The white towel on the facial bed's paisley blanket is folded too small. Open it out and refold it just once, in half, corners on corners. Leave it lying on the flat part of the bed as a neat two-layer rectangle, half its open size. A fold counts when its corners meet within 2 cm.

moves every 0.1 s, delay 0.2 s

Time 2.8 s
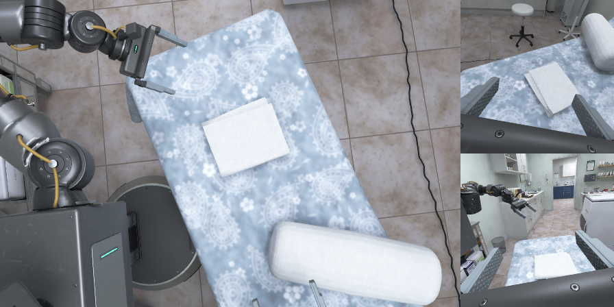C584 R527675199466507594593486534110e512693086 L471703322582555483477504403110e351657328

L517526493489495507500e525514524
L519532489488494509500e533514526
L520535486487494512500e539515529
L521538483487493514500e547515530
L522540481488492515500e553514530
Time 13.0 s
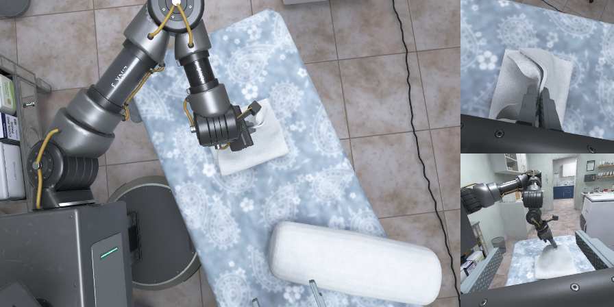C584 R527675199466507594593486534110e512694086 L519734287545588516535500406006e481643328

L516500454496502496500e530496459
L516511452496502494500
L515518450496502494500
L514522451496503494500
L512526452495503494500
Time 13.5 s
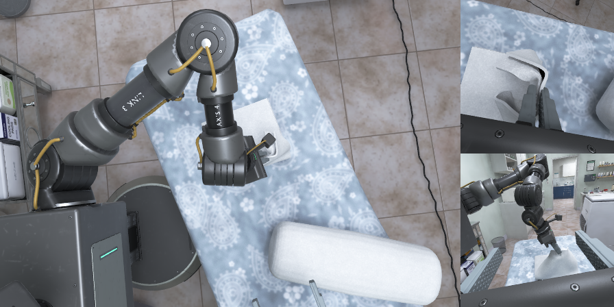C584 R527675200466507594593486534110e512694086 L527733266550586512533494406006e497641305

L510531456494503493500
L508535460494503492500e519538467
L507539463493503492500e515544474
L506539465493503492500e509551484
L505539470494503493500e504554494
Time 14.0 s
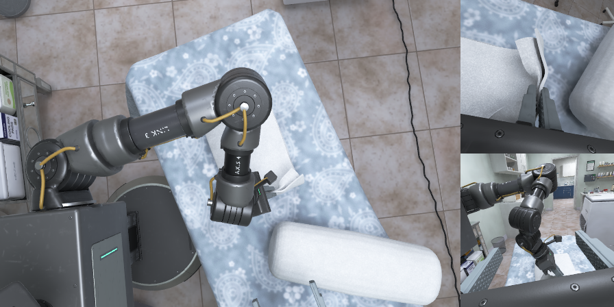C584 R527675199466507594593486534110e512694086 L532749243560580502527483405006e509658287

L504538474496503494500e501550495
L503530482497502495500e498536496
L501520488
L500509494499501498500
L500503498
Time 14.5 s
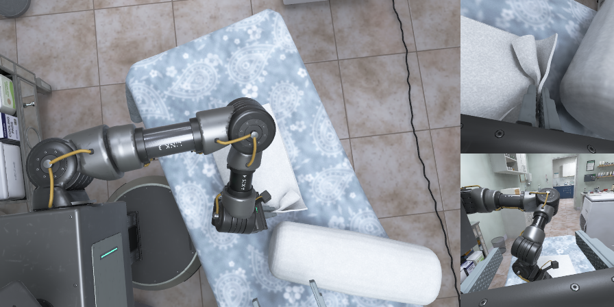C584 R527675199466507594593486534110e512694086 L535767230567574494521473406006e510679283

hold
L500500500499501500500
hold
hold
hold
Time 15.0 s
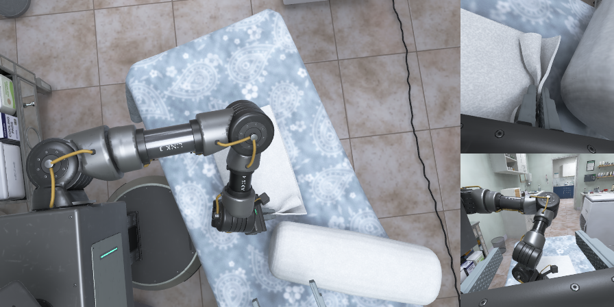C584 R527675199466507594593486534110e512694086 L535768229568573493520473406006e509680284

hold
hold
hold
hold
hold
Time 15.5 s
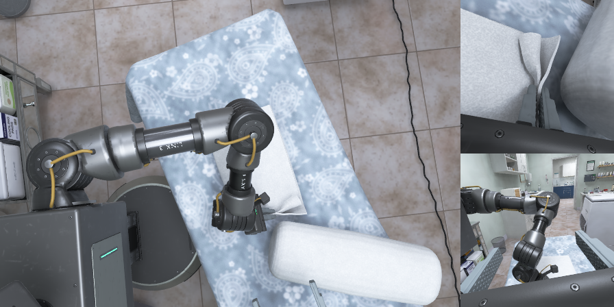C584 R527675199466507594593486534110e512694086 L535768229567573493520473406006e509680284

hold
L500500500500500500522
hold
hold
hold
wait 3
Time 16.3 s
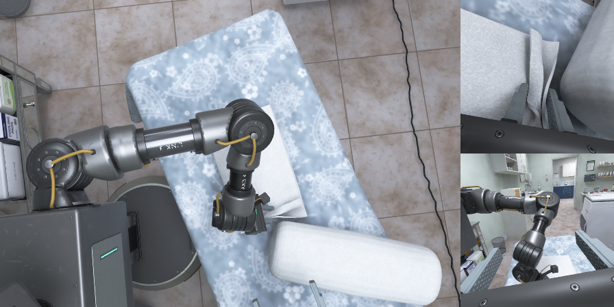C584 R527675199466507594593486534110e512694086 L535768229567573493520473406028e509680284

hold
hold
hold
hold
hold
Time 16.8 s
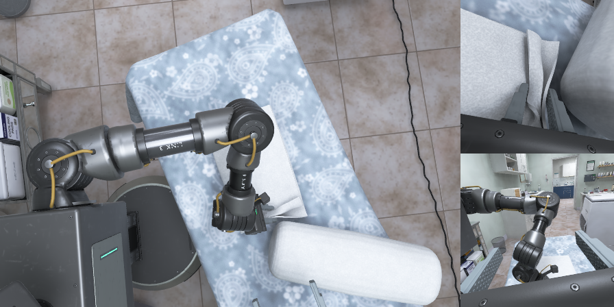C584 R527675199466507594593486534110e512694086 L535768229567573493520472406028e509680284

hold
hold
hold
hold
hold
hold
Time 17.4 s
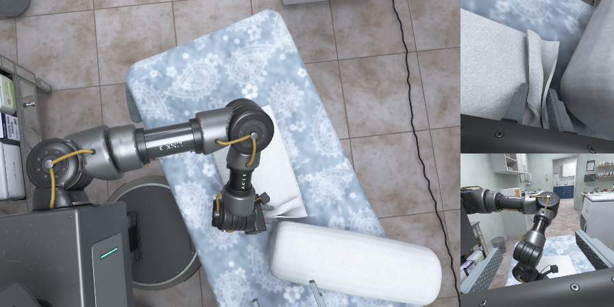C584 R527675199466507594593486534110e512694086 L535768229567573493520472406028e509680284

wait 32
L500500500501502499500
L502500502502506499500
L505500504503510498500
L509500507504514497500e489497537
L511499507504517496500e484501543
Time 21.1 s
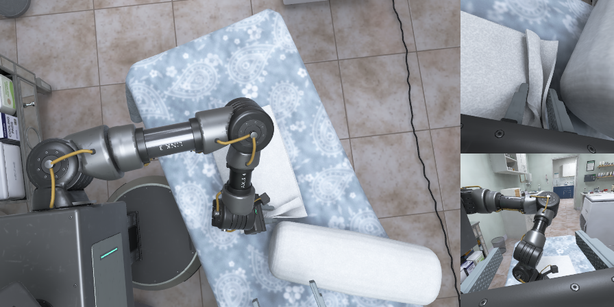C584 R527675199466507594593486534110e512694086 L536768229568573491515474405028e508679288

L512499507504519495500e483502543
L513498505504519494500e483505536
L514498503503519494500e484506530
L515499502503519495500e484508528
L515499502503519495500e484510525
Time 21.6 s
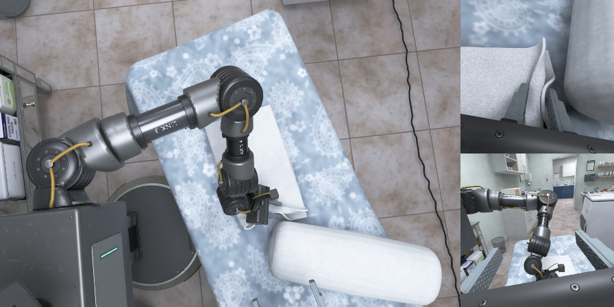C584 R527675199466507594593486534110e512694086 L542768232568569474481483403028e501680306

L516500502503519495500e486510520
L517499501503519495500e489507515
L517500499503519496500e492507510
L518500497503519496500e494508506
L519500496502518496500e498505501
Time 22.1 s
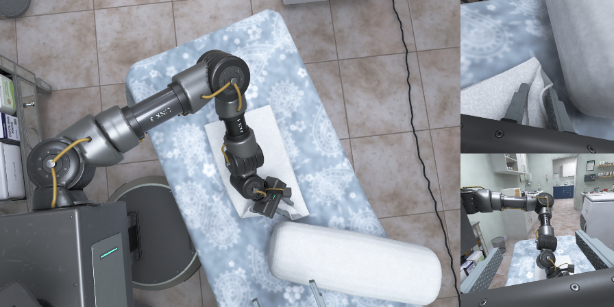C584 R527675199466507594593486534110e512694086 L549768233562566458452490413028e495684314

L521500495502516497500e504500494
L524499493502512498500e510497486
L528497492503509499500
L529494497504505501500
L529488507507500504500
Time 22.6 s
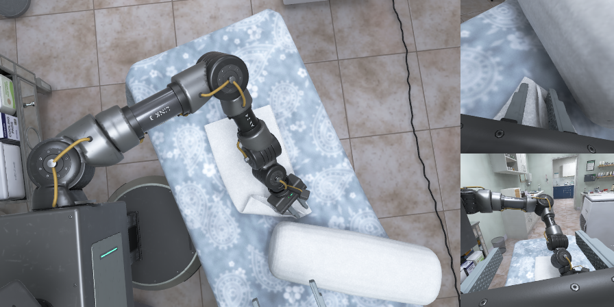C584 R527675199466507594593486534110e512694086 L560768230552565445430496429028e498684310

L521484520508494505500
L505482533507488505500
L490484544505484505500
L480487547503482505500e484479528
L475492546502481504500
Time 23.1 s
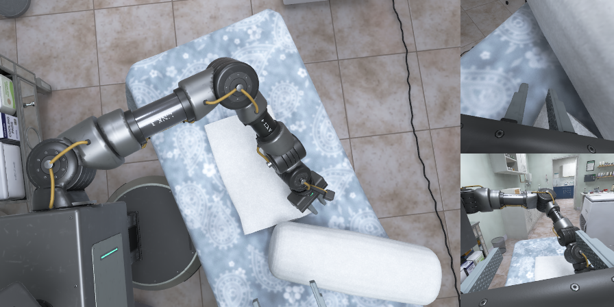C584 R527675199466507594593486534110e512694086 L569762239551574457436500423028e499674311

L472497543502481504500
L470500543501481504500
L469501542501481504500
L468502543500481504500e479493523
L468501542500481504500e478496523
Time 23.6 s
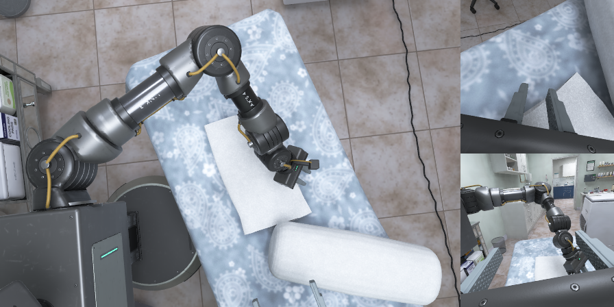C584 R527675199466507594593486534110e512694086 L556759262557579477464498407028e488669325

L468501543501481504500e475502523
L468502542501481504500e476503521
L469501543501481504500
L469501542501481504500
L468501542501481504500
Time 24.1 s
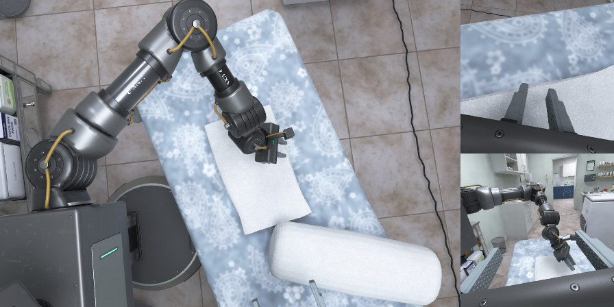C584 R527675199466507594593486534110e512694086 L539759284556583496497498400028e476668337

L468502543501480504500
L471502539500482504500e478501513
L477501531500486503500e481504512
L485500520501491502500
L494500509501496501500
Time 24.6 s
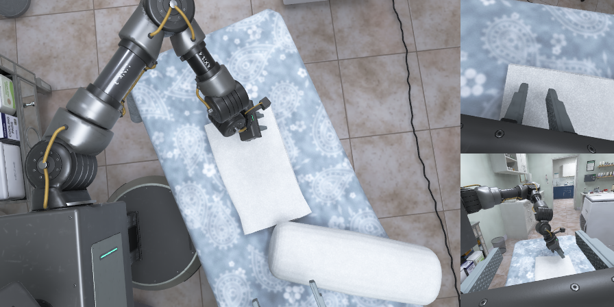C584 R527675199466507594593486534110e512694086 L524760304549586514529499404028e464668344

hold
hold
L500500500
L500501501500500500514
L502504502499500500500
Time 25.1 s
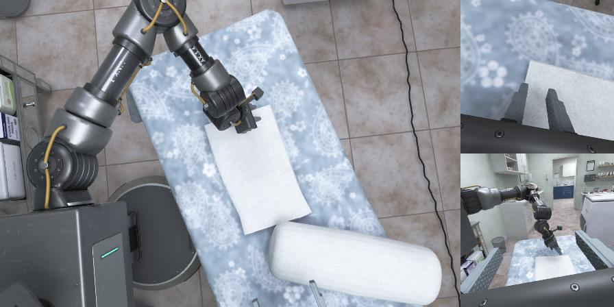C584 R527675199466507594593486534110e512694086 L521760308547587517534500406028e463668345

L505510503498500499500
L507516505497500499500
L508519506496500499500
L507519505
L504517503
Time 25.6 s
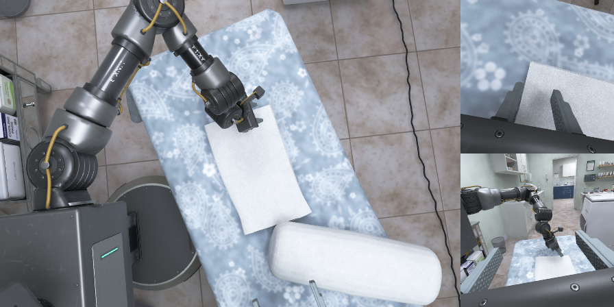C584 R527675199466507594593486534110e512694086 L524766310548587514535496406042e461672346

L502513500
L500508500
L500504500
hold
hold
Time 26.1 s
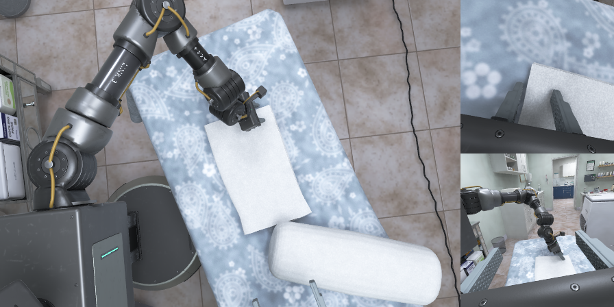C584 R527675199466507594593486534110e512694086 L525771310548587513534495406042e461675346

hold
L500501500500500500460
L499501500500500500460
L499501500500500500460
L499501501500500500490
L500501501500500500490
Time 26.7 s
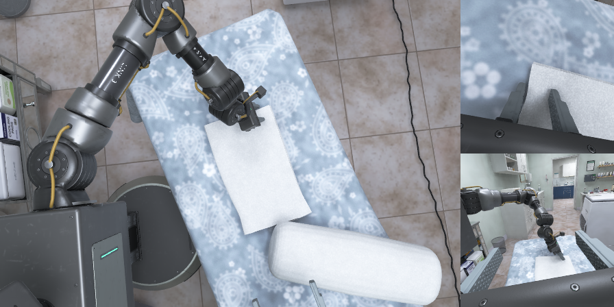C584 R527675199466507594593486534110e512694086 L525772310549586513534494406021e461676346

L500501501500500500495
L500501499500500500490
L499501500501500501493
L499502501501500501495
hold
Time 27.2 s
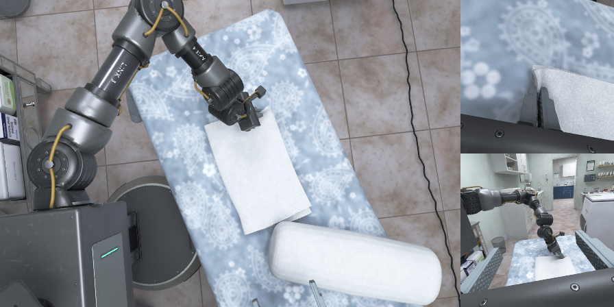C584 R527675199466507594593486534110e512694086 L525772310549586513534495406013e461676346

hold
L500501501
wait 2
L501499506
L502497512
L503496515
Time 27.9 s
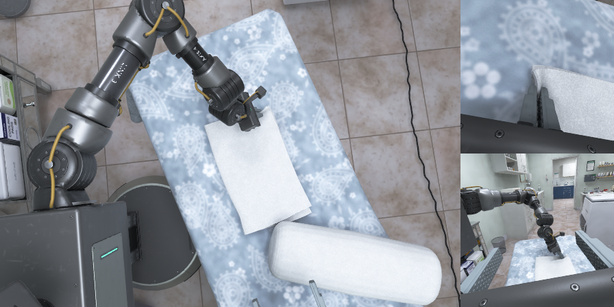C584 R527675199466507594593486534110e512694086 L525771311548587513534495406004e460675346

L502496514
hold
L501499503
L501500500
hold
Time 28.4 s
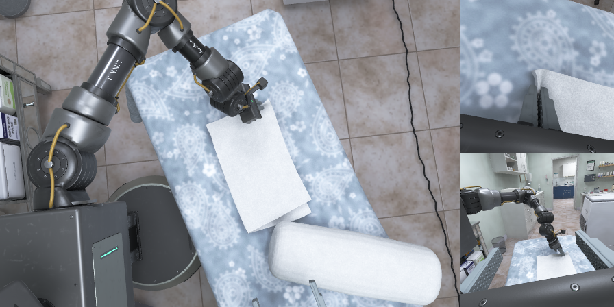C584 R527675199466507594593486534110e512694086 L526770316548587513534495406004e457675347

hold
L501500491
L502499482e516498492
L503499477e520499489
L503499479e519498490
L501500486e512501493
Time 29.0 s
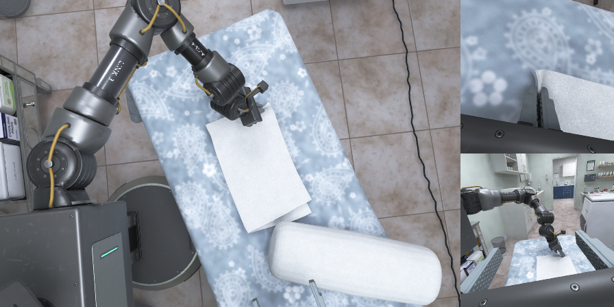C584 R527675200466507594593486534110e512694086 L527770311549586513534495406004e462674345

Le504501498
hold
hold
hold
hold
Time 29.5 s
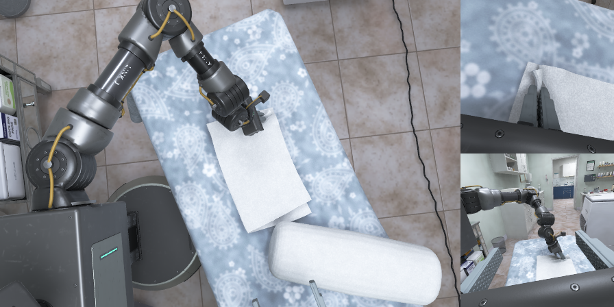C584 R527675199466507594593486534110e512694086 L527770307549586513534495406004e465674344

L499501504499500503540
L497501509498500505540
L496500512498500504540
L496500511499500502537
L497502507
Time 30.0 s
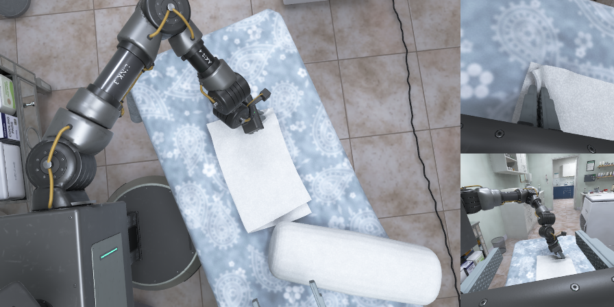C584 R527675199466507594593486534110e512694086 L526770309544589511534494406024e463674345

L499504503
L500506501
L500505500
hold
L500502500
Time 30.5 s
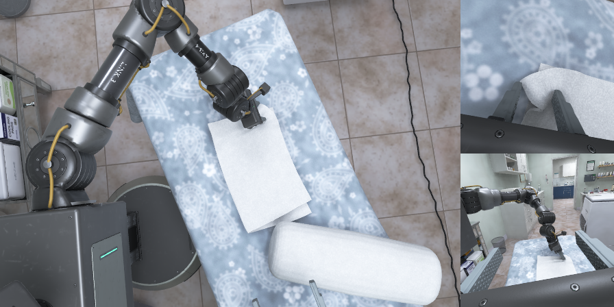C584 R527675199466507594593486534110e512694086 L526771311544589511534494406046e461674345

hold
hold
hold
L500498502503501501500
L502496504506503501500
L504497505505503501500
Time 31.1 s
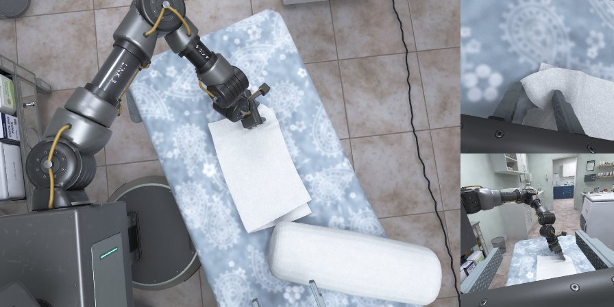C584 R527675199466507594593486534110e512694086 L526772311544589511534494406046e462674345

L506498505
L505499503
hold
hold
L500500500
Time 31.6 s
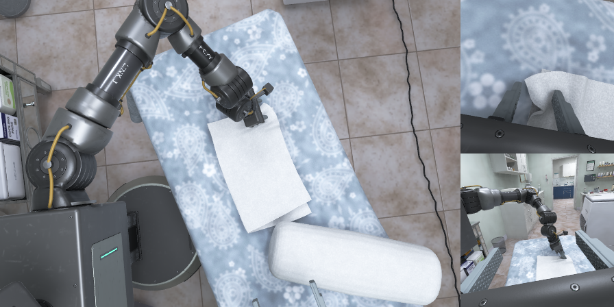C584 R527675199466507594593486534110e512694086 L527771313543589514531500405046e463674344

hold
L500500500500500500496
hold
L500500500
L500500500500500500496
hold
L500500500500500500496
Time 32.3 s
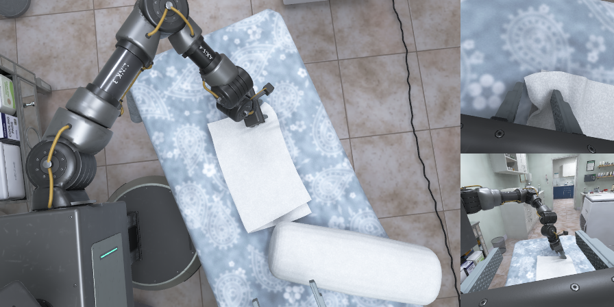C584 R527675199466507594593486534110e512694086 L528771313543589514531500405038e463674344

hold
L500500500500500500496
hold
L500500500500500500496
hold
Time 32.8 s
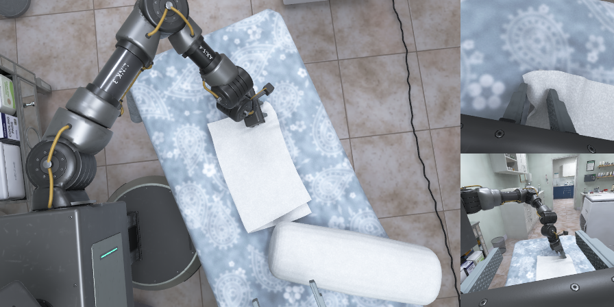C584 R527675199466507594593486534110e512694086 L528771313543589514531500405031e463674344

L499500501500500500496
hold
L500500500500500500496
hold
L500500500500500500496
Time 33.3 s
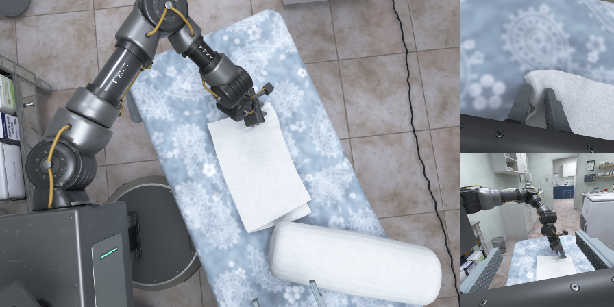C584 R527675199466507594593486534110e512694086 L527771313543589514531500405019e463674344

L500500500
L500500500500500500496
hold
L500500500500500500497
hold
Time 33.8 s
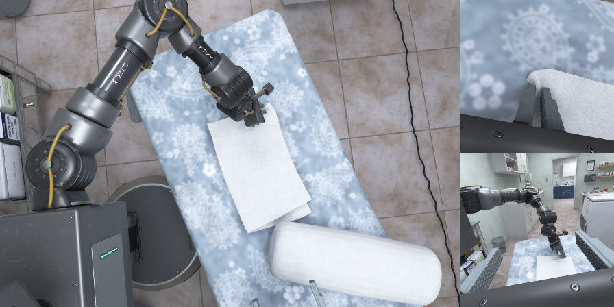C584 R527675199466507594593486534110e512694086 L527771313543589514531499405011e463674344

L500500500500500500497
hold
hold
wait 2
L499487496500502500506e500490500
L498473490501505500500
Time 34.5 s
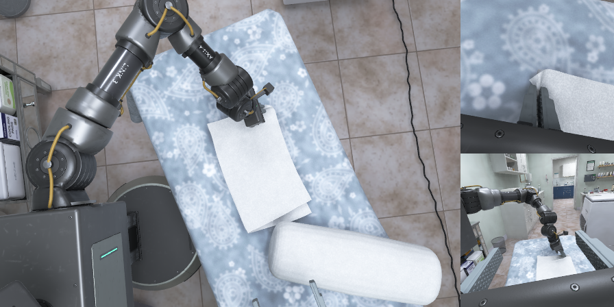C584 R527675199466507594593486534110e512694086 L527771313543589514531500405004e463674344

L497461482501508499500
L495457475500510499500
L493460467500513499500
L490468460500516500500
L487483454500518500500e513488492
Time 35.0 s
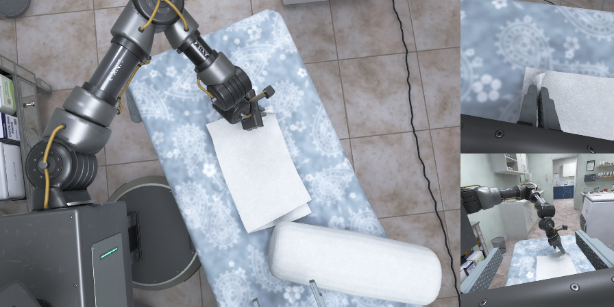C584 R527675199466507594593486534110e512694086 L526754305546588509520500402005e462664345

L486496453500518499500
L486512455500517498500
L486525458499516497500
L488534466499513498500
L491536473499510499500
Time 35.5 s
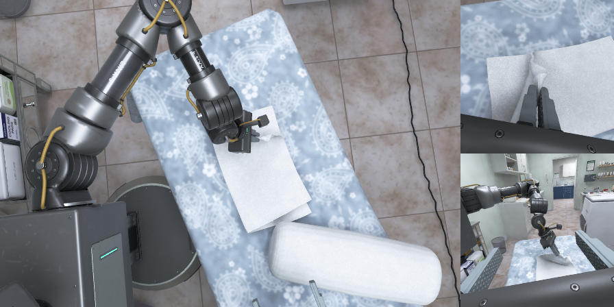C584 R527675199466507594593486534110e512694086 L519751283549587496490501401005e470666341

L494531481500507500500
L496523488500504500500e504519496
L498512494e502509498
Le500503501
hold
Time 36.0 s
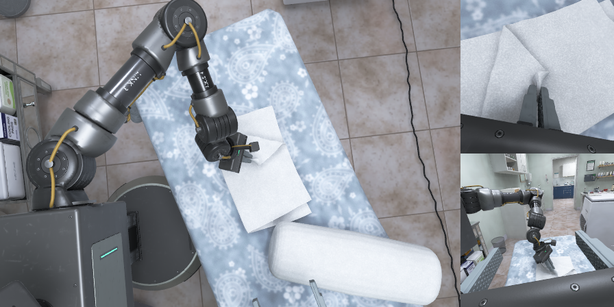C584 R527675199466507594593486534110e512694086 L516766272548587489477500403005e473678338

hold
hold
L500500500500500500539
hold
hold
hold
